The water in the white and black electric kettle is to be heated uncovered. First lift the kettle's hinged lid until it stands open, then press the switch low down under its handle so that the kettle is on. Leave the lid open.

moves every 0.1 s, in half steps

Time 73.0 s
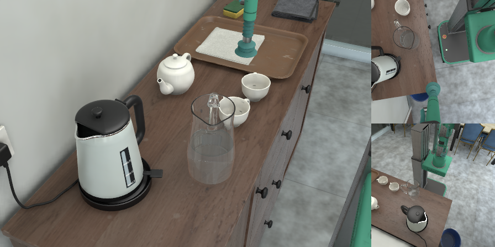C541 R522582384500600500590500457040e611538367

hold
R491506504500504500500
R478516512500512502500
R462528520500520502500
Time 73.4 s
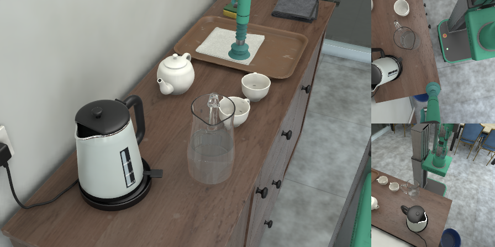C541 R519585386499600500588501452040e609538367

R449536527501528504500
R440542532501532504500
R436546533501534506500
R434548533501534506500
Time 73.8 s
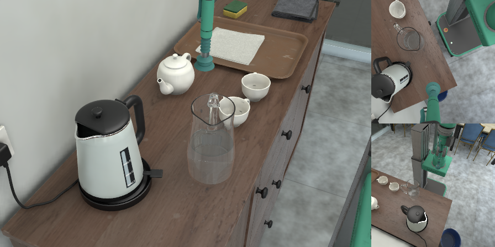C541 R505595392497600501573503432040e600539369

R436546533501534506500
R437548535501536506500
R438546534501536506500
R440546532503534505500
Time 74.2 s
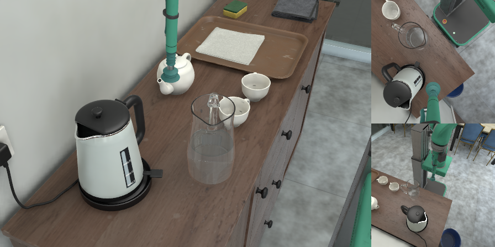C541 R491605400494600503552505415040e589542373

R440546532503534505500
R442544531501534506500
R446544530501534506500
R449544527502536508500
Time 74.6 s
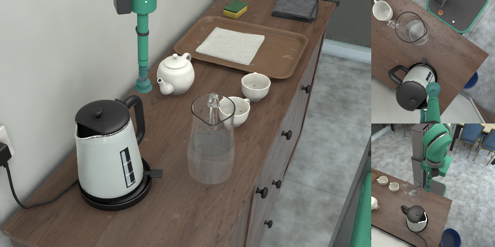C541 R478616407493600506528508404040e578546376

R451542527502536508500
R454542524501534506500
R458542523501534506500
R466538519503534505500
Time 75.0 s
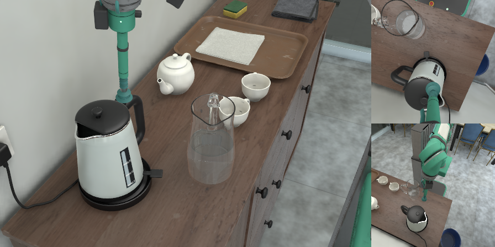C541 R469626412491599509501509400040e569550379

R471536518503536505500
R477534514501532506500
R484530510501528506500
R491522506501524504500
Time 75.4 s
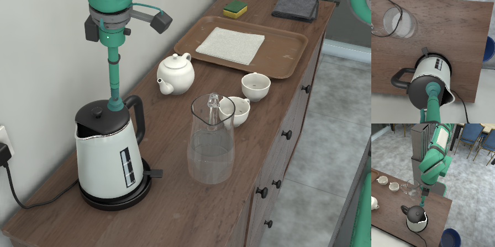C541 R464633415490599512478510403040e564553380

R497516503500518502500
R498510500500510502500
R501502498500504502500
R502498500
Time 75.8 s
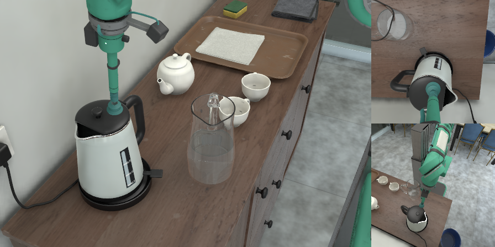C541 R463635415490599513471510405040e564554380

hold
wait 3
R501496498
hold
R501496498
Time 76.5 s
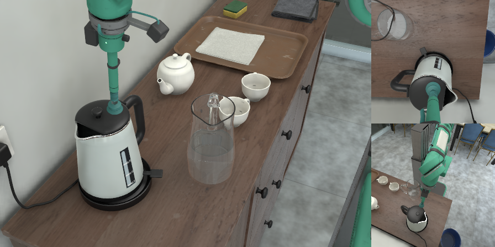C541 R463635415490599513471510405040e564553380

hold
hold
R498512500500500500460
R492526502
R490536502
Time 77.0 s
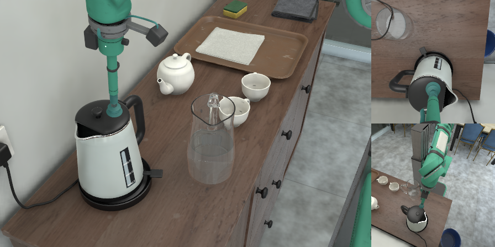C541 R462638416490599513471510405040e563554380

R490534502
R492530502
R497526503
R499518502
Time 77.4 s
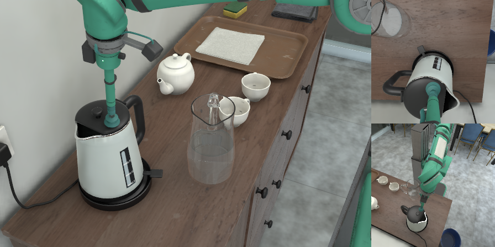C541 R461645416490599513471510405000e560556381

R500508500
hold
hold
R500494500497502503500
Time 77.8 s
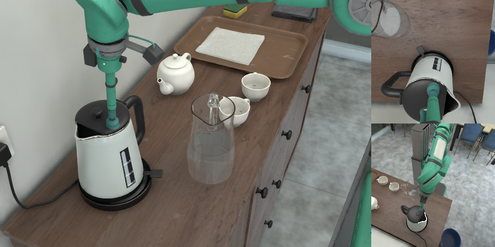C541 R461646416490599512471509405000e560557381

R502490500489502507500
R502482501483502513500
R504478501477502516500
R505478503473502517500
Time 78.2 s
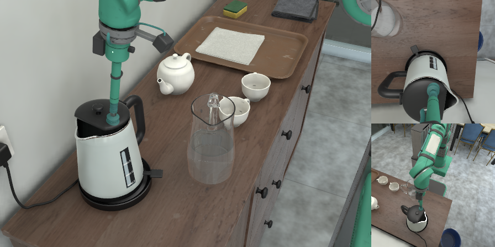C541 R461643417481598499471493405000e564555384

R505476505471502518500
R506476507472502519500
R508476506472502519500
R508478506470502520500
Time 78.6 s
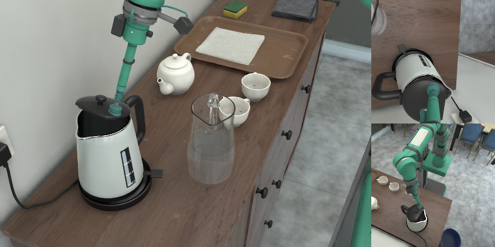C541 R462639418467592477474468409000e570553390

R508478508469500518500
R509480510469500518500
R509482510469502518500
R511482512469502518500
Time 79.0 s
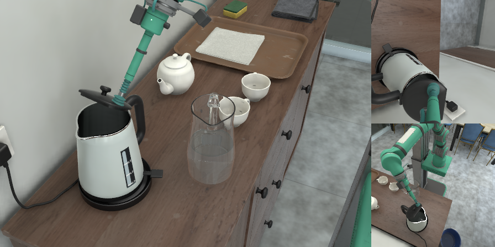C541 R464635421456580458480446418000e573554397

R513484511469502518500
R514486513469502518500
R514486513469502518500
R512488514469502518500
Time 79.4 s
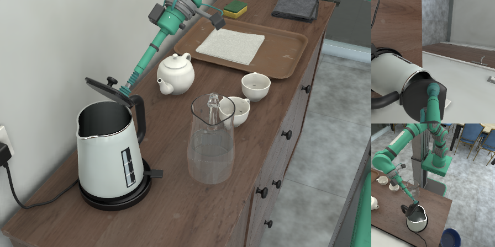C541 R467631424444557440491424436000e574557405

R512488515469500518500
R513490517469500518500
R512492515469502516500
R512494514473502515500
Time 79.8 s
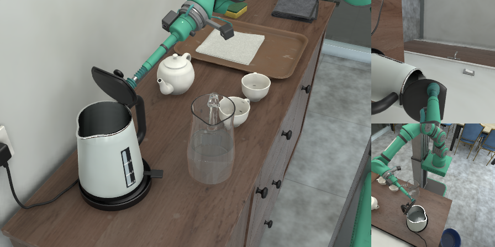C541 R470630428437533429503411455000e573564414

R511496512478500512500
R508496508484500508500
R505498505489500505500
R504498501
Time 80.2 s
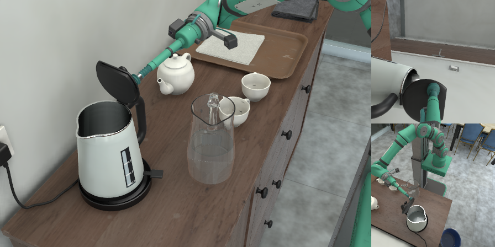C541 R471629431435518426511406468000e572569420

hold
hold
R501498498501500498530
hold
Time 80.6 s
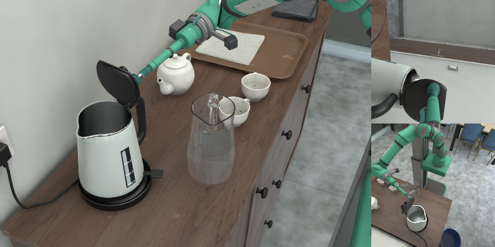C541 R471629431435517426511406468000e572569420

hold
hold
hold
hold
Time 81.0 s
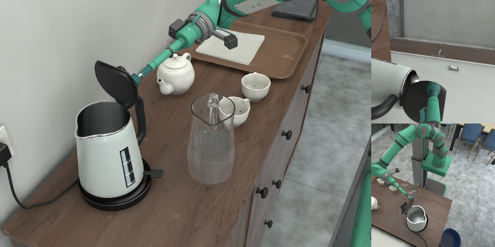C541 R471629431435518426511406468040e572569420

hold
R501498498
R504498501
R507496504503502495500
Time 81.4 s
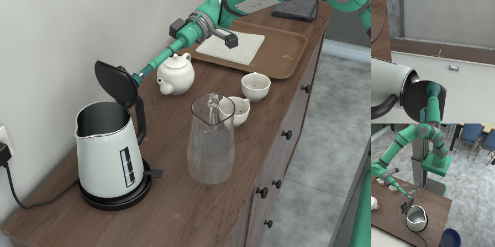C541 R472629431435518426510406468040e572569420

R510498506509506487500
R517502508516508482500
R521506511519510479500
R524514513522512474500
